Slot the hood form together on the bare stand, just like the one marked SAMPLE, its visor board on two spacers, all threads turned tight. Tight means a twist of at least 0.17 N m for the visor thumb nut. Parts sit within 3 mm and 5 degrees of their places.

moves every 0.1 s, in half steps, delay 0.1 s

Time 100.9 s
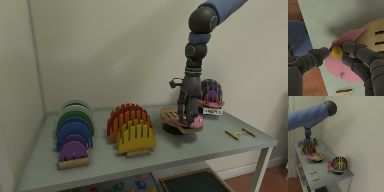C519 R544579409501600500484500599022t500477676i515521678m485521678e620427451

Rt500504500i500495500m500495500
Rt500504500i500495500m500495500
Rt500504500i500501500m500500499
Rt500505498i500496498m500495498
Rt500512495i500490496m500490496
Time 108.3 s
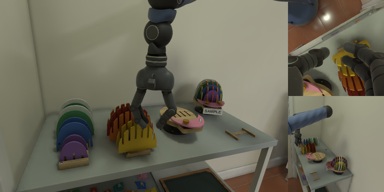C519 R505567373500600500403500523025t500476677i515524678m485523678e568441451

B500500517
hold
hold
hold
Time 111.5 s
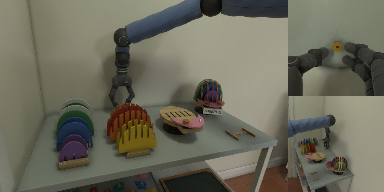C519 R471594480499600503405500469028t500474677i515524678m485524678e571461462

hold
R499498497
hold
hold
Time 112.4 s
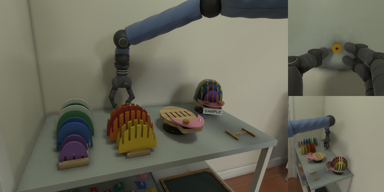C519 R471597480499600503405500469028t500474677i515524678m485524678e570463462

R502520496
R501512498500500500500
R499504497
R500500496
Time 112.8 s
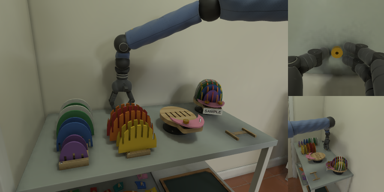C519 R471602480499600502405500469028t500474677i515524678m485524678e570467462

hold
Rt500505500i500495500m500496500
hold
Rt500505500m500496500
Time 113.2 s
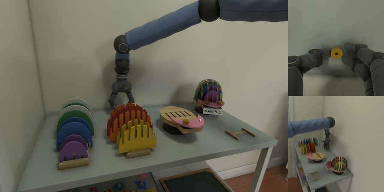C519 R471602479499600502405500469024t500476677i515522678m485523678e570467462

Rt500505500i500495500m500496500
Rt500505500i500495500m500496500
Rt500501500m500495500
Rt500502499i500499499m500499499
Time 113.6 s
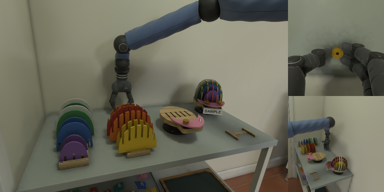C519 R471602479499600502405500469015t500481677i515518678m485519678e570467462

Rt500506498i500497499m500497499
Rt500510496i500495498m500495498
Rt500510496i500493498m500494498
R501492498t500509496i500492497m500493497
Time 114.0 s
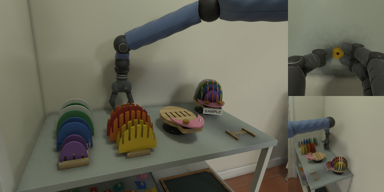C519 R471602479499600502405500469013t500483676i515518678m485518678e570467462

R501482498m500493498
R501470498t500508497
R502464496
R502470496
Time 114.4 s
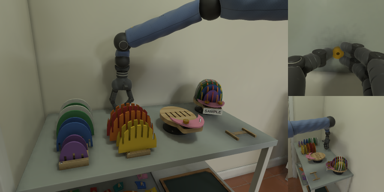C519 R471599480499600502405500469012t500483676i515517678m485517678e571465462

R499482497
hold
hold
hold
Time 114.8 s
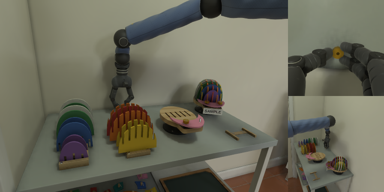C519 R471596479499600502405500469012t500483676i515517678m485517678e571463463

hold
R502496496
R502494496
hold
hold
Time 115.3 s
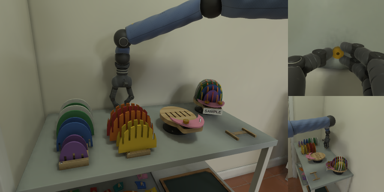C519 R471596479499600502405500469012t500483676i515517678m485517678e571463463

hold
R521488483e512492507
R544478464500498500500e536476518
R568466449500484500500e558466527
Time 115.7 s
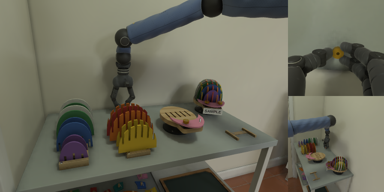C519 R474594477499600502405500469012t500483676i515517678m485517678e573462463

R584464436500468500500e572460529
R593456431500456500500e580450528
R599460427499450497500e576452522
R599460427499446497500e575454519
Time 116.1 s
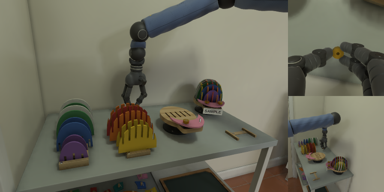C519 R492587464498600503416500446012t500483676i515517678m485517678e589451470

R600462425499444497500e573460516
R600462425497442497500e572462514
R600462425497440497500e570460509
R600464424499438497500e575478513
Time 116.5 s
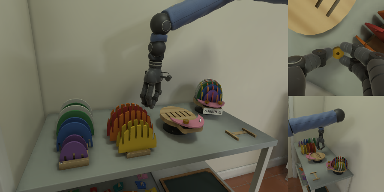C519 R513579449497600502445500416012t500483676i515517678m485517678e606441474

R600466424499436497500e581506520
R602468426499434497500e578506516
R601470428499434497500e569488506
R600474425499430497500e563480501
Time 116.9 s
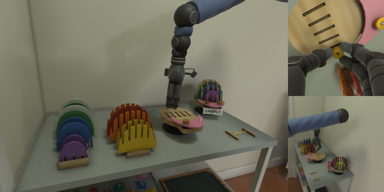C519 R535572434496600501490501401012t500483676i515517678m485517678e623438477

R598482425499428497500e556486500
R588492433499430497500
R571504446500436496500
R546520465500454496500e519536512
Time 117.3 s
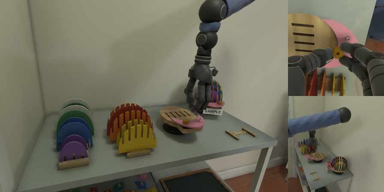C519 R555569419496600499540501408012t500483676i515517678m485517678e635434477

R521528483499472497500e514558517
R505518493498486499500e514544513
hold
hold
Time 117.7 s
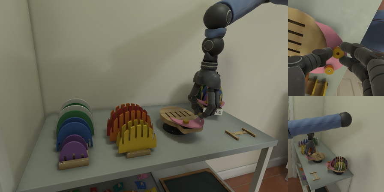C519 R559574416498600498557500418012t500483676i515517678m485517678e637442479

R500496496
hold
R501500498
R503502499
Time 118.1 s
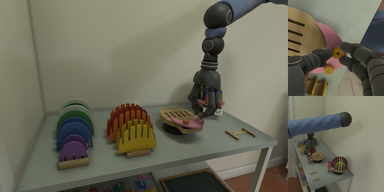C519 R559574416498600498556500417012t500483676i515517678m485517678e637442479

R503504497t500507498i500491497m500493497
R502506496
R500508496
R499508497
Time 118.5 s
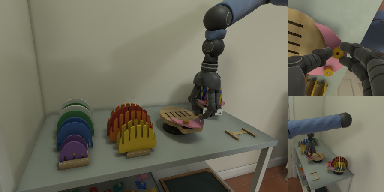C519 R560575416498600498556500417012t500482676i515516678m485517677e637443479

R499508497
R501506498
R501504498
R502502496
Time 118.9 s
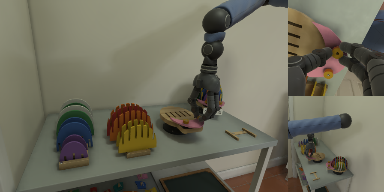C519 R560577416498600498556500417012t500482677i515516678m485516677e636445480

hold
R499500497
hold
hold
Ri500494498m500495499
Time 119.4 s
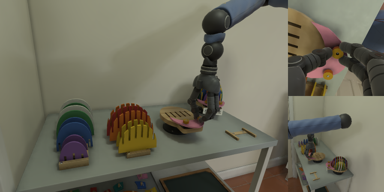C519 R560578416498600498556500417012t500482677i515516678m485517677e636446480

Rt500503499i500498499m500498499
Rt500499500i500501500m500501500
Rt500498500i500502500m500502500
Rt500497500i500503500m500503500
Rt500496500i500504500m500504500
Rt500494500i500506500m500506500
Rm500506500
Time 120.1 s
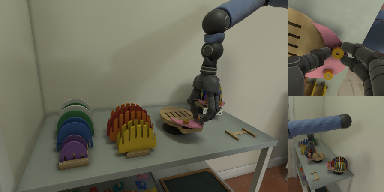C519 R560578416498600498556500417020t500478677i515521678m485521678e636446480

Rm500502500
hold
hold
R502496496503500499500
R501496494503500497500m500500501
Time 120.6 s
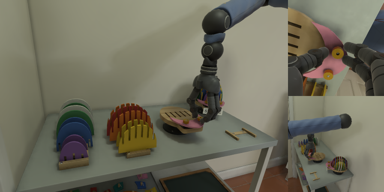C519 R560578416498600498556500417028t500474677i515525678m485524677e636446480

hold
R500496496501500498500
R502496496501500498500
hold
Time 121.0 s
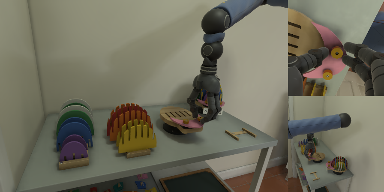C519 R560578416500600500556500417028t500474677i515525678m485524678e633445479

hold
Rt500503500i500498500m500497500
Rt500505500i500496500m500494500
Rt500505500i500496500
Rt500505500i500496500m500494500
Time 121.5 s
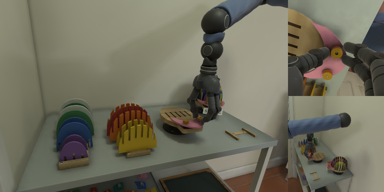C519 R560578416500600500556500417024t500477677i515523678m485522678e633444479

Rt500505500i500496500m500494500
Rt500500499i500496500m500494500
Rt500499499i500496500m500499499
Ri500495500
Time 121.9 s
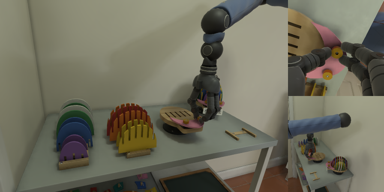C519 R560578416500600500556500417015t500480677i515518678m485516679e633444479

Rm500500499
Ri500501500m500499500
Rt500503499i500498499m500496499
Rt500507498i500496498m500493498
Ri500495498m500494498
hold
Ri500495498
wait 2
R501498498500540500500
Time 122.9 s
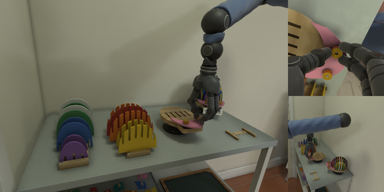C519 R560578416500600500556500417013t500480676i515515678m485515678e633445479

R501498498500582500500i500496499e508506501
R502498496500572500500t500502499i500498499m500497499
R502498494500532500500t500499500i500501500m500501500
R504496491496496498500t500498500i500502500m500502500
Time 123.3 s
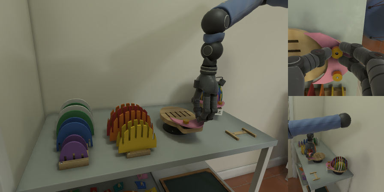C519 R560578416500600500519500402013t500480676i515515678m485515678e633445479

R507494488488474497500t500497500i500504500m500504500
R519494486488472497500t500497500i500505500m500505500
R533496484
R533498473498496499500t500502499e520502500
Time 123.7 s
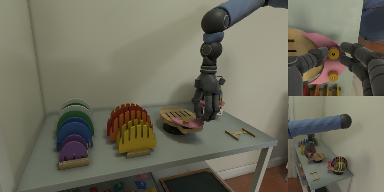C519 R562577414502600494529494405023t500473677i515518677m485519678e637446480

R526498461t500504498
R502496449t500506498
R476496440t500507498
R448496460
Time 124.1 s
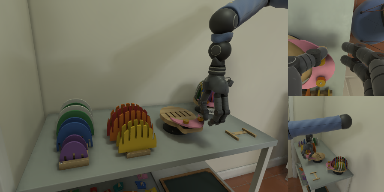C519 R567577408502600493530493405025t500473676i515520677m485521678e636446480

R432498501i500502500m500503500e452494495
R453498534t500500501
R494498550t500499501i500502500m500502500
R524500545
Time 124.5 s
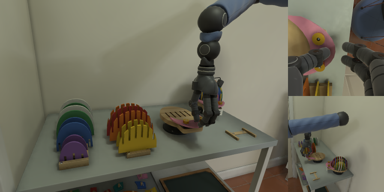C519 R556577406503600493531493405023t500477675i515522677m485523678e624444478

R537498531t500499501i500501501
R544500510
R543500492e540504502
R534498476t500505499
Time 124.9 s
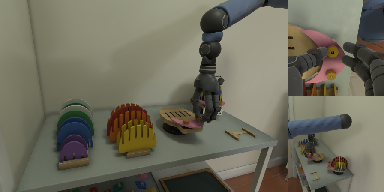C519 R562577414502600493531493405030t500471678i515523678m485523678e637446480

R526496461t500506498
R503496447t500508498
R475496437t500508498
R448496458t500505498e429492493
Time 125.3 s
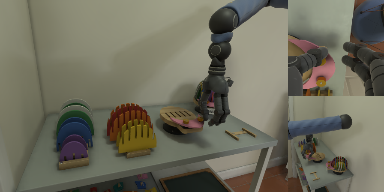C519 R567577408502600493530493405026t500474677i515523678m485523678e636446480

R435498500t500499500e453492493
R453498534t500497501
R492498549
R525498543
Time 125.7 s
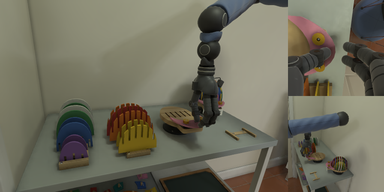C519 R556577406503600493531493405024t500477676i515523678m485523678e625444478

R536498528t500499500
R543500512
R544500495e540504502
R536498476t500505499
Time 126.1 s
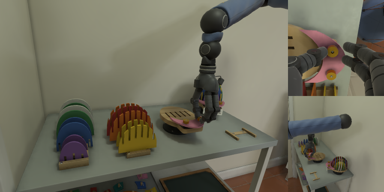C519 R562577414502600493531493405030t500471678i515523678m485523678e637446480

R526496461t500506498
R503496447t500507498
R476496435t500507498
R448496458t500504499e427492492
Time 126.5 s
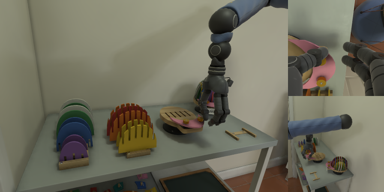C519 R567577408502600493530493405026t500474677i515523678m485523678e636446480

R435498500t500500501e451492492
R453498532t500498501
R493498547t500497501
R524498545
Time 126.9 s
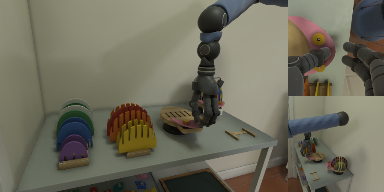C519 R556577406503600493531493405024t500477676i515523678m485523678e624444478

R535498530
R531500513
R517500501t500503499
R504498495t500504499
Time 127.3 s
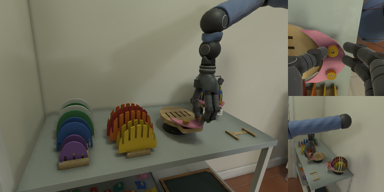C519 R561577414502600493531493405029t500472678i515523678m485523678e636446480

Rt500505499
Rt500506498
R512498492
R528496486t500506498e522500501
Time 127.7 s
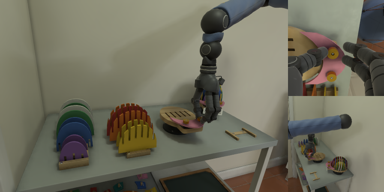C519 R561577414502600493531493405029t500472677i515523678m485523678e637446480

R533496475t500507498e516500498
R526496461e501502498
R503498447t500508498e467502497
R475496437e433496495
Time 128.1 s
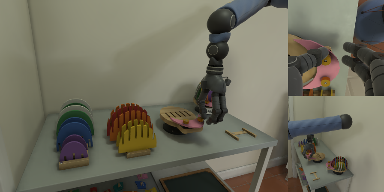C519 R567577411502600494531493405027t500474677i515523678m485523678e638446480

R451496457
R435496498t500497501
R454498535t500496501
R492500549t500496501
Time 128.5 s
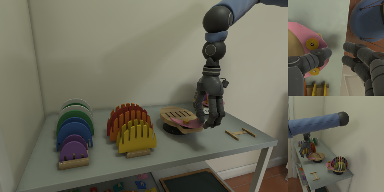C519 R558577404503600494531493405021t500479675i515523678m485523678e624444478

R522498544e564506508
R535498530e559504504
R544500510
R543500492
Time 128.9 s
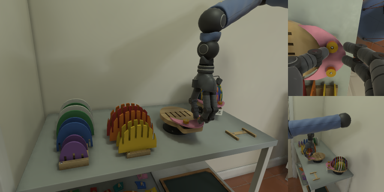C519 R559577413502600493531493405028t500473677i515523678m485523678e634445479

R536498476
R526498461t500506499
R503496447t500507499
R478494436t500508498e433492495
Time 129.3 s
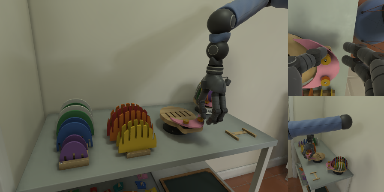C519 R567577411502600493531493405030t500471678i515523678m485523678e639446480

R448494458e426490490
R433498499t500500499e454498495
R453500534t500498501e502504501
R494500550t500497501
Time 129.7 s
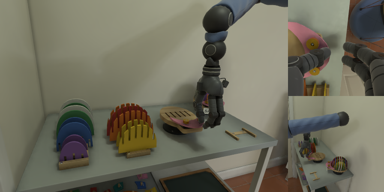C519 R558577404503600494531493405023t500478676i515523678m485523678e624444478

R525500543
R536498528
R542498509
R542498494
